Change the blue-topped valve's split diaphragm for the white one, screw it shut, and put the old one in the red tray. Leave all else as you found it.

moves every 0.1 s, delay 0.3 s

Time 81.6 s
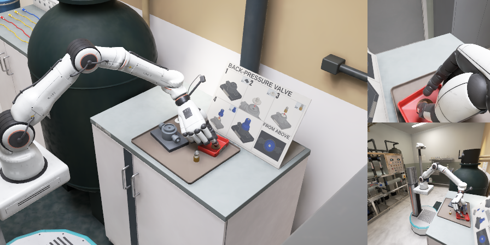C536 R536787616559581502504500400003t522548677i522584678m509562605r486557593l469556585e417685602

R467481537500508499500t500500501i500500501m500500501r500500501l500500501
R467487538499508500500t500499501i500501501m500500502r500500502l500500501
R466493540499509500500t500502500i500498500m500500499r499500500l501500500
R465499542500509499500t499498500i499502500m500500501r500500501l500500501
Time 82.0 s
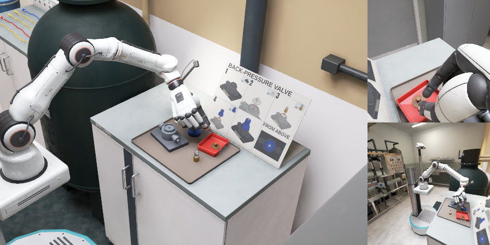C536 R527775627560580498497500400000t522553675i523579677m509562603r486557592l470556583e410681606

R465503541500508499500t499498501
R464510541500508499500
R467516539500508499500
R469524537500508499500l501500500
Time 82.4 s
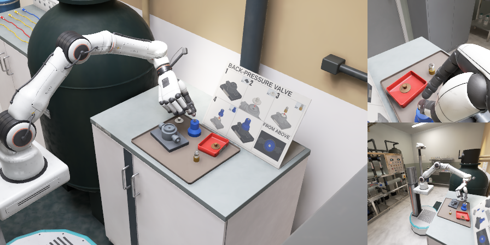C536 R512770642560579490484499401000t522554675i523578677m509562603r486558592l470556583e406684615

R471530535500507500500
R475531530500506500500
R478529527500505500500
R484522520500504500500
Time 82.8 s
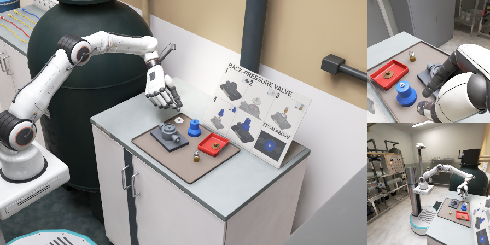C536 R497776658560578483472500404000t521551677i523582678m509562605r486557594l469556585e404693626

R490515513500502500500
R496508506501501500500
hold
hold
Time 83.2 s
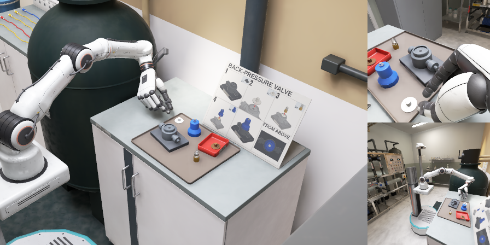C536 R487787668558578477464499407000t521551677i523582678m509562605r486557594l470556585e403706634

R507502498
R514503495
R523504490
R528505487
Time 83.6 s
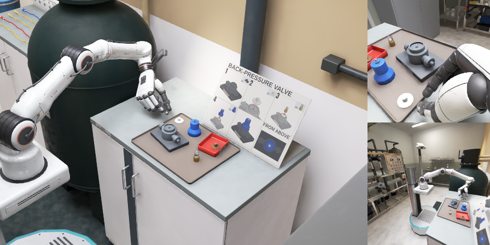C536 R485788669558578477464500407000t521551677i523582678m509562605r486557594l470556585e403707635

R522509490500499500500
R513513495
R504512500
R501508501t500504499
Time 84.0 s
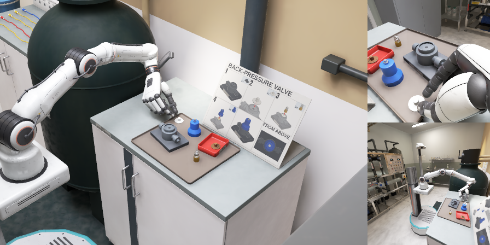C536 R494790665558578477463500407000t521551677i523582678m509562605r486557594l470556585e407710633

R500504502500500500500i500499500
Rt501508498i501494499m500500497r500500498l500500498
Rt501510497i501493498m500499495r500500496l501500496
R500504501t501511497i501492497r500500496
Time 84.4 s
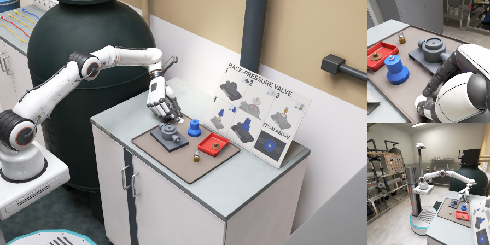C536 R498794663558578478464500407000t521550677i522582678m509562605r486557594l470556585e409712633

Rt501512497i501491497m500500495r500500496l501501496
Rt501513496i502490497m500500495r500500496l501501496
R500503501t501514496i502489497r500500496
R500500501t502515495m500500496r500501496l500501497
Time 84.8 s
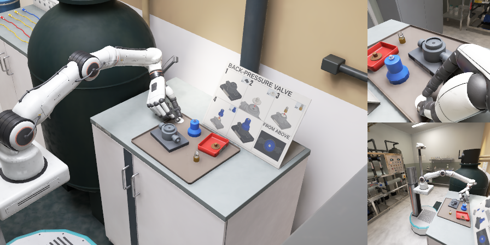C536 R498794663558578478464500407000t521551677i523581678m509561601r486557590l470556581e409713633

R500495500i501489496m500500496r500501496l500501497
R498487498500499500500t502513496i501491497m500500496r499501496l500501497
R496480494500497500500t501507498i500494498m500500496r499501496l500501497
R492473487500493500500t502506499i501495499m500501497r499502498l500501498
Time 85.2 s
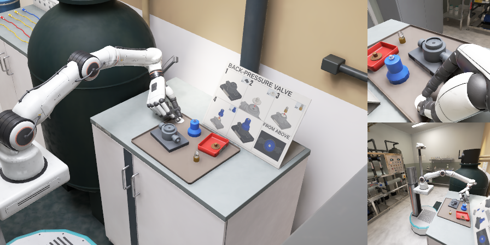C536 R498794663558578478464500407000t520551677i523581678m509562596r486557586l470557577e409712633

R489470481499490500500i501495498m500502498
R486470476499488500500t502507498i501493498r500502499
R484475474499487501500t501509497i501492497m500501499
R483479471499485501500t501511497i501490497m500500499
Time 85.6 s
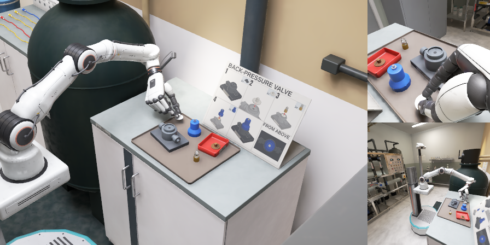C536 R496786660560578481469501405000t521553676i523581678m509562592r486559581l469558574e406700629

R482488468499484500500t501512496i501489496r500501499l500501499
R481495466499483500500i502488496m500500499
R481499466499483501500
R482500466499484501500
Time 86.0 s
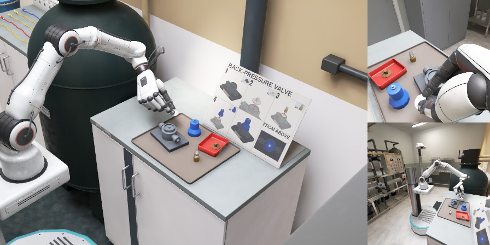C536 R490774649562578494490501400000t521553677i523581678m509564590r486560581l469559573e395676615

R482501466499484500500
R483502471498485500500
R486502477498489501500
R492501486499493501500
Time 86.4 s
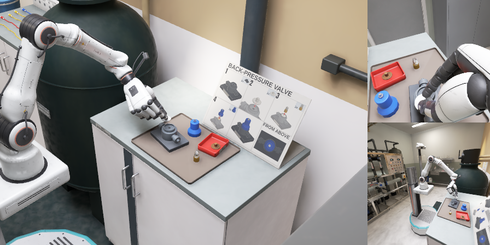C536 R483772634562578511517501401000t521553676i523580678m509564590r486561580l469560572e382660597

hold
R499501500
Rt502510497i501490496m500500499r499501499
Rt502506499i501494498
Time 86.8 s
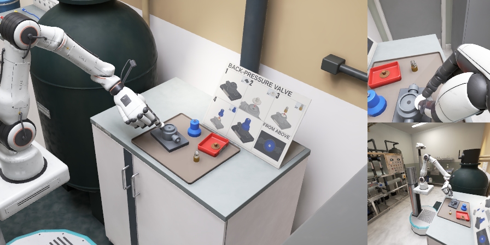C536 R477772624558578522535500406000t521553676i523580678m509564590r486561580l469560572e373655584

R503500502499500501500t501505499i500495499m500500501r499500500l501499501
R509500504499500503500t501505499m500499502r500499501
R516500506498501506500m500499503r500499502l501499502
R523501509496501509500
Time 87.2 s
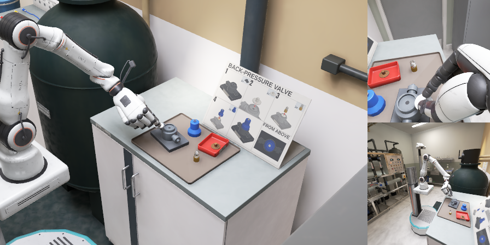C536 R477772624558578522535500406000t521553677i523580678m509564589r485561579l469560572e373655584

R524503510496501510500t501506498i501494498r500500501
R517507508498500506500t501507498i501493497
R509508504499500502500t501509497i501492497m500501499r500501499l500500499
R503507502t501510497i501491497m500501498r500501498
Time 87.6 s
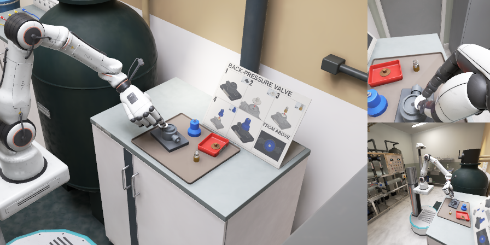C536 R483773625551584519534500406000t521552677i523581678m509563592r486560581l469559574e378656587

R501504502t501507498i501495498l500501498
R501503502t501505499m500500499l501500500
R501503502500500499500m500499501r500499501
R500504501501500496500l501499502
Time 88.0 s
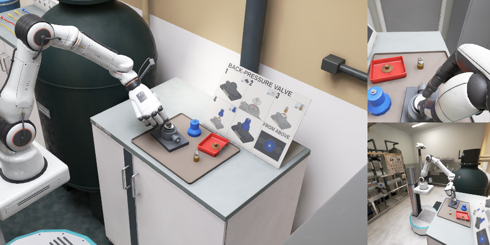C536 R488776627546587516534500406000t521553677i523580678m509564591r486561581l469559574e383659591

R499504501502500494500t501506498i500496499m500499502
R498505501503500492500t501508498i500495499
R497505501503500492500t501510497i501494498m500500499r500501499l501500499
R498505501502500493500t501508498m500501498l500501499
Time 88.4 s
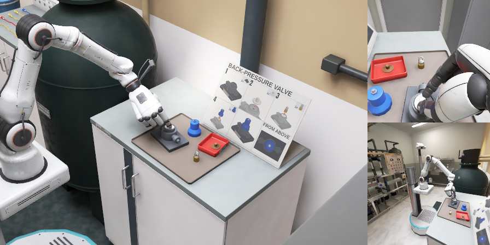C536 R488777627548586517534499406000t522551677i523580677m509563591r486560581l469559574e383659591

R499503501501500496500t500508498r500501498
R499503501t500506498i501494498
R500502501500500500500t500507498i501493498l501500499
Rt500509497i501491497m500500499
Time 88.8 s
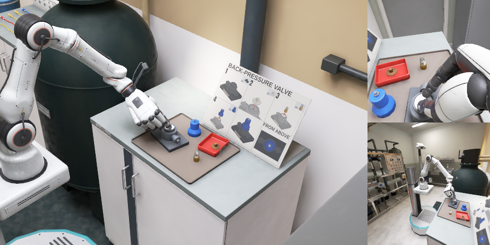C536 R487778627558579521534500406000t522553677i523580678m510563591r486561581l469558574e382659592

Rt500510497i502490497
Rt500506498i501494498
Rt500501500i500499500m500500501l500500501
R500501501t500499500i500501500m500500501
R500500501t500498500i500502500
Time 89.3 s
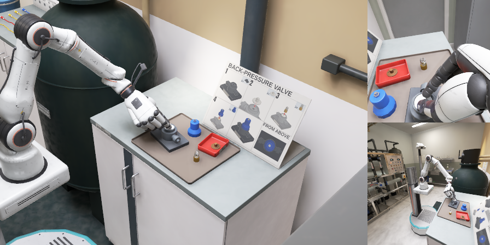C536 R487778627559578521534500406000t523553677i523580678m510564590r486561580l469559572e382659591

Rt500498500i500502500
Rt500498500i500502500
R500500502t500498500i499502500
Rt499497500i499501500m500500503r500499502l501498503
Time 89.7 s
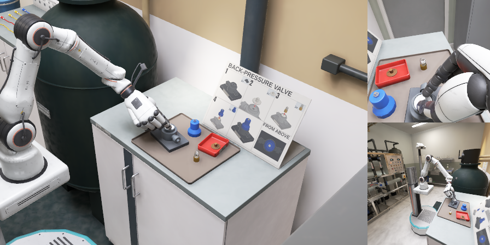C536 R487778627558578521534500406001t523551677i523582678m510564590r486561580l468559573e382659591

Rl501498505
R500499502r500499502l501498505
R500495502m499500503r500499503l500500502
R501491499500501500500t499494500i499504500r500500504l501500502
R504487493500503500500t499490500i499510500m500497506r499500505l501499503
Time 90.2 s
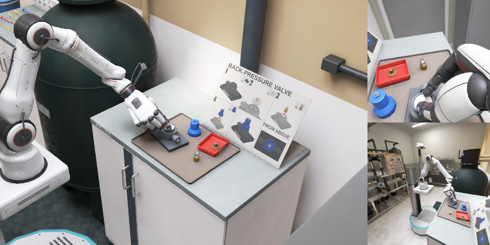C536 R487777627558578521534500406003t522549677i522584678m510564593r486560582l469557575e382659591

R510487483500506500500t499489500i499512500m500498506r499500505l501498504
R517494470500511500500t500492500m500501505r499500504l501498504
R521503460500515500500m499500503r500500503l501500502
R523509457499517500500m499500503r500500503l501500502
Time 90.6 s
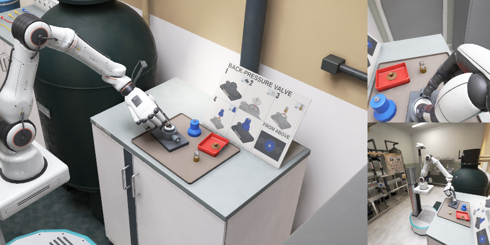C536 R488773626559578520532500405010t521544677i522588678m509563596r486559586l469557579e380658589

R521515460499516499500m500500503l500500502
R518523467499514499500m500500503r500499502
R514527475500511499500
R510522484500507500500r500499501
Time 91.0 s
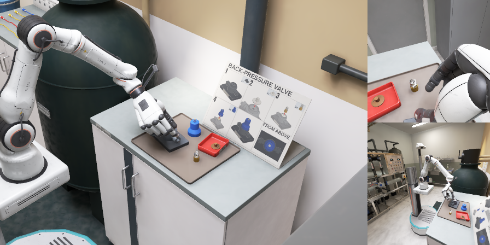C536 R497773609561579508513500401022t521536677i521597678m509562602r486559590l470555583e386659589

R505514491499504500500m500500501r500499501
R502506497r500499501
hold
hold
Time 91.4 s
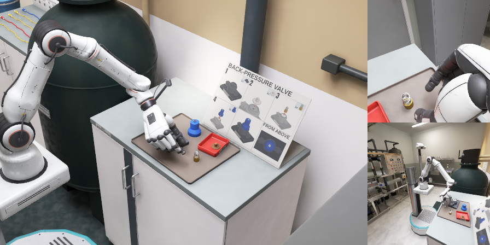C536 R504783597562579498497500400023t521536677i521598678m509562605r486558592l469555585e397665591

R506504502
R513508502t500503500i500497500
R520513501t500505500i500492500
R523513501t500505500i500490500
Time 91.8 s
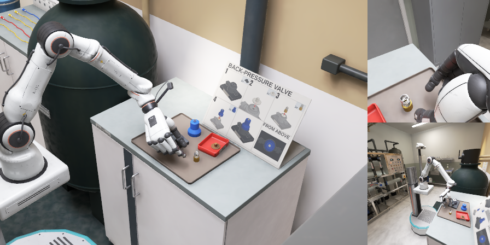C536 R504784595562578497495500400023t521536677i521598678m509562605r486557593l469555585e398666592

R521510501t500505500i500495500
R515505501t500504500i500495500
R508501501501500499500t500504500i501495500
Rt500504500
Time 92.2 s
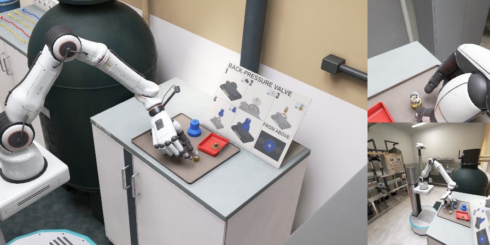C536 R512789596562579497495500400015t521540677i522591678m509562605r486557593l469555585e405670594

Rt500505500i501494500
R499501502499500500500t500505500i500495500
R500501502t500502499i500498499
Rt500505498i500495498m500500498r500500498l501501498
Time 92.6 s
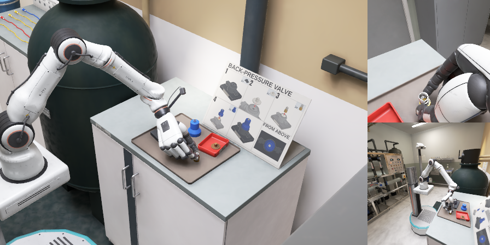C536 R516790596562578497495501400008t521544677i522585678m509562605r486557593l469555585e407672594

Rt500509497i501491497m500499495r500500496l501501496
Rt501510497i502490497r500500496l502501496
R500499501t501510498i502490497m500500495r500500496l501501496
R500495501m500500495r500500496l501501496
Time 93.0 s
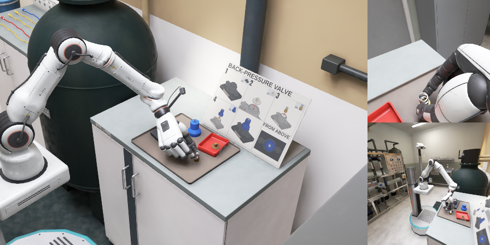C536 R516790596562578497495500400006t521546677i522584678m509562605r486557593l469555584e407673595

R498490502r500501496
R492483507500498500500t501510497m500500496r500501496l500501497
R484477513500495500500m500500496r500501496l500501497
R475473518500492500500
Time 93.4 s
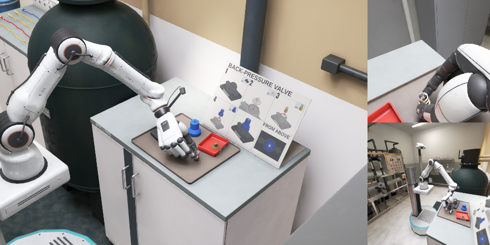C536 R516789596562578497495500400005t521547677i523583678m509562599r486557588l470557579e407672594

R469473523500491500500m500500496r500501496l500501497
R464477527499490500500
R463484528499489501500m500501497r499501497l500501498
R460488530500488501500m500501497r499502498
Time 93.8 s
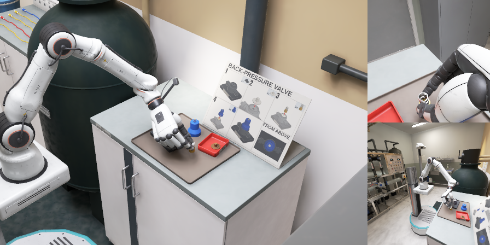C536 R510780600563578501502500400004t521547676i523583678m509562594r486558583l469558575e398665592

R461491530500488500500
R463493528500489500500
R468495525500490501500
R477496519500492501500
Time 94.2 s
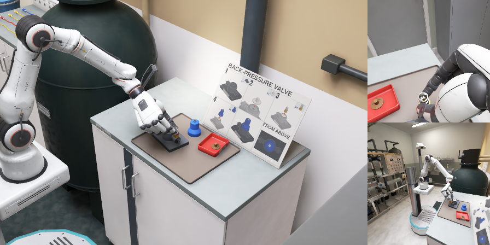C536 R493771612562578511518500402005t521547676i523583678m509563590r486559580l469559573e382657587

R485498513500495501500
R493499507
R498501503500499501500
hold
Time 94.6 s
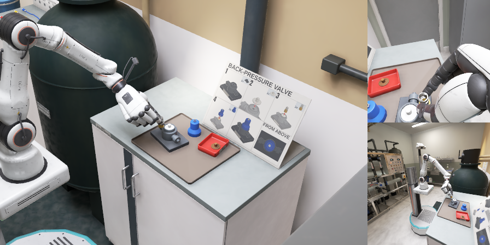C536 R479768622560578519532499405005t521547676i523583678m509563589r485560579l469559573e372654583

hold
R506501503
R513501506501500500500
R520501509
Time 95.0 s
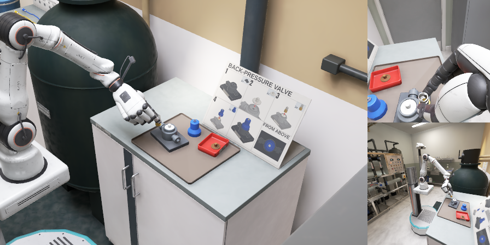C536 R477768623559578521534499406005t521547676i523583678m509563589r485560579l469559573e371654582

R523502510
R520505508
R513509505500499500500
R505510503
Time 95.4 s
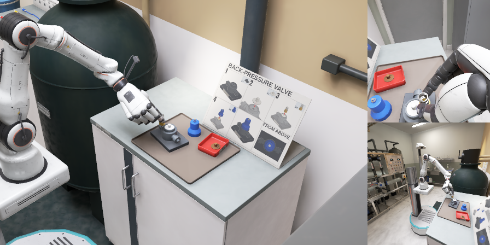C536 R482768625558578522534501406005t521547676i523583678m509563589r485560579l469559573e374655584

R501510502
R499510502
R500509502
R500506502
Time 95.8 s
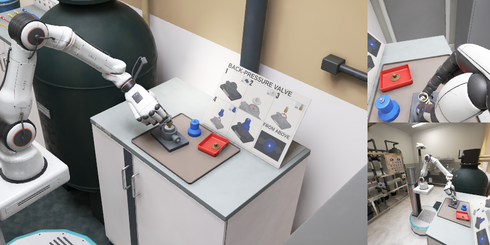C536 R488771628558578522535501406005t521547676i523583678m509563589r485560579l469559573e379657588

hold
hold
R500497501
R499490501
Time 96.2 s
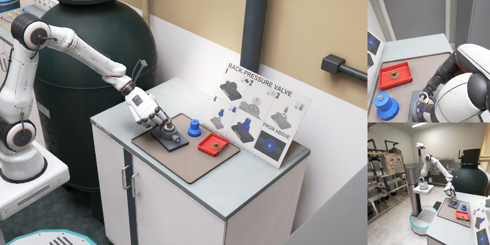C536 R488774628558578522535501406005t522547676i523583678m509563589r485560579l469559573e380658590

R494481499
R487476497
R479485494
R476499493
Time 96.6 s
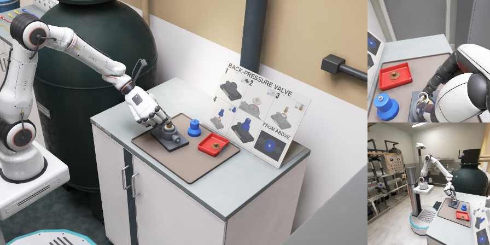C536 R488772627558578522535501406005t521547676i523583678m509563589r485560579l469559573e379657589

R480507495t502509498m500501500
R489508498
R495506500
R498503501
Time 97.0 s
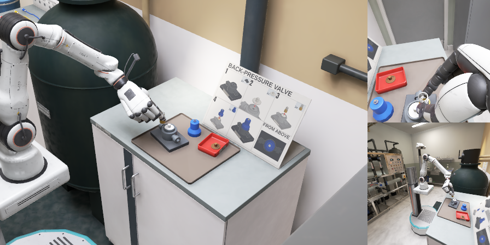C536 R480766625558578522535501406005t521547676i523583678m509563589r485560579l469559573e371654582

hold
hold
R506501504
R513501506
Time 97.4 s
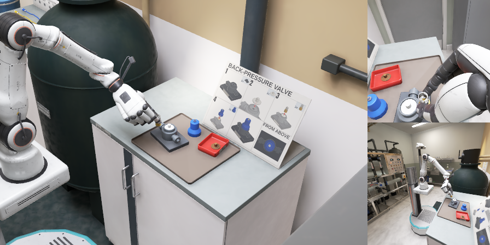C536 R477768623558578522535501406005t522547676i523583678m509564589r485560579l469559573e371654581

R520501508499501500500
R523501509
R520505509
R513508506
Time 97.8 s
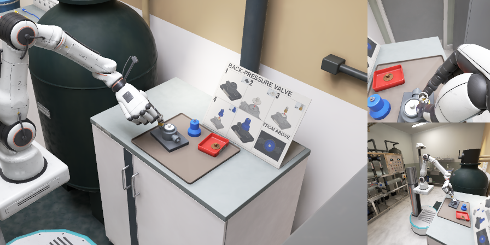C536 R481768625558578522535501406005t522547676i523583678m509564589r485560579l469559573e372654583

R505510504
R501511502
R499511501
R499509501
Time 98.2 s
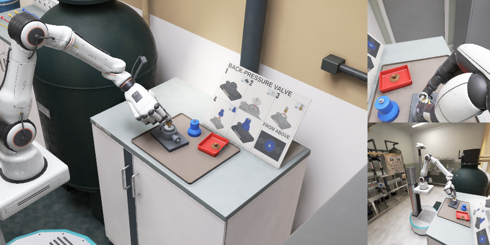C536 R488770628558579521534500406005t522547676i523583678m509564589r485560579l469559573e378657588

R500506502
R500503502
hold
hold
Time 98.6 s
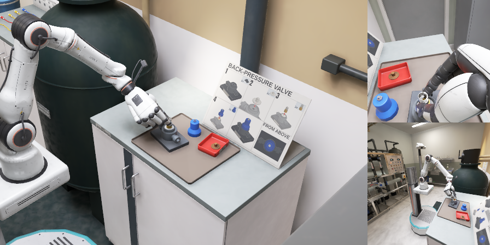C536 R488774627559578521534500406005t523547676i523583678m509564589r485560579l469559573e380658590

Rt500505499i500495499
Rt499500500i500500501
Rt500499500i500501500
Rt500498500i500501499
Rt500497500i500502499
Ri500503500
Rt500492500i499510500m500497504r500500504l501498503
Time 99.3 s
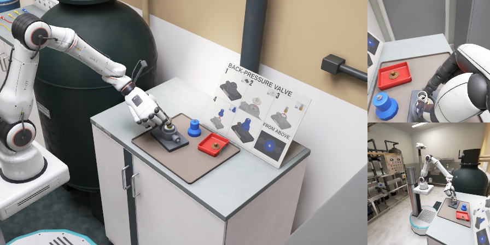C536 R488775628558578521534500406007t522546677i523585679m509564589r485560579l469559573e381658590

Rt500491500i499511500m500499505r500498505l501496505
Rt499493500i499508500m499499511r500498510l501497508
Rm499501507r500498507l500499504
Rm500500504r500500505l501500503
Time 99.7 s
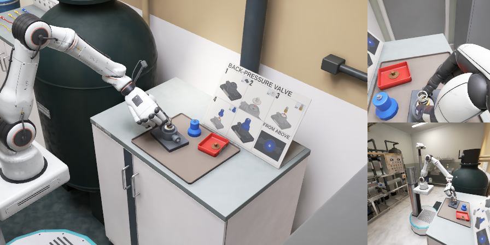C536 R488775628558578521534500406012t522543677i523589678m509563590r485560580l469559573e381658590

Rm500500503r500500503l501500502
Rm500500503r500500503l501499503
Rm500500503r500500503l501500503
R497498500t500498500i500502500m500500503r500499502
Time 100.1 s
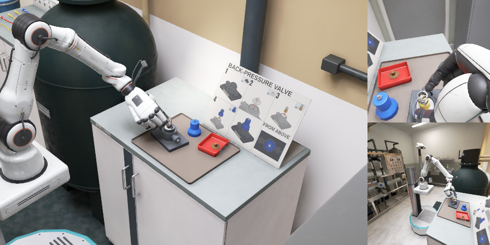C536 R488775628558578521534500406023t522535677i522597678m509562599r486558590l469556580e381658590

R491495498m500500503r500499502l500501502
R484492496m500500503l500500501
R478490495
R478490495
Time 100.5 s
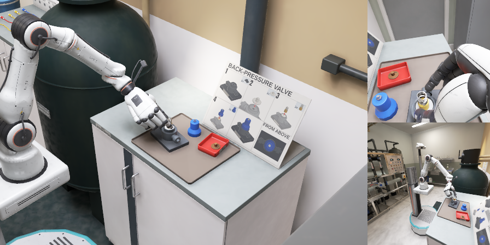C536 R487774627558578521534500406024t521535677i522598678m509562603r486558593l470555584e380658590

R483493495
R490496497
R496499500
hold
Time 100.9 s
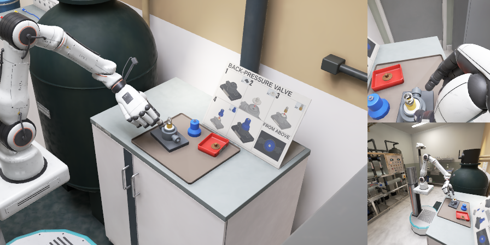C536 R478769624559578521534500406026t521534677i522599679m509562605r486557594l469555584e373655584

hold
hold
Rt500499500i499502500m500500501
Rt500489502i501514502m499501516
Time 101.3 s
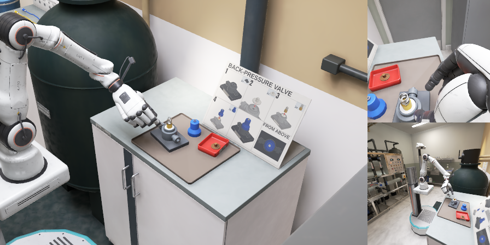C536 R477768623558578521534500406026t521534677i522600679m509562605r486557594l469555584e371654582

Rt500471502i504529502m497514545
Rt500458499i510540499m497553566
Rt501466498i508535496m500577554
Rt500477497i508521497m502564527
Rt500490498m503536504
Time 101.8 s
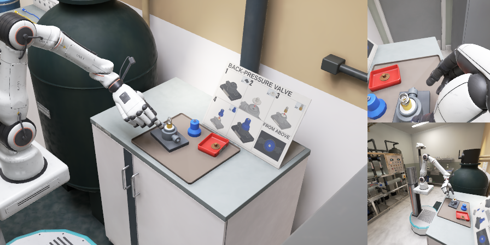C536 R477768623558578521534500406057t521515679i524621681m508566636r486557594l469555584e371654582

Rm502518500
hold
hold
R508501504497497503500t500505501i500494501m500489500
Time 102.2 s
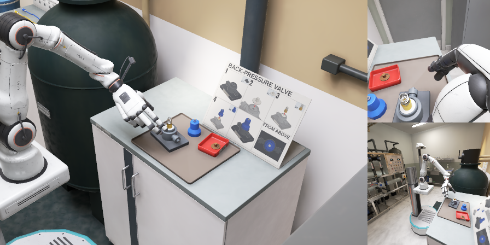C536 R477768623558578521534500406136t521485675i534649677m508641677r486557594l469555584e371654582

R517501507494493507500t500511501i500489500
R524502509493490510500t500515501i500489500m500488500
R526502509492489511500t500513500m500490500
R526502510492489511500t500512500i500494499m500488500
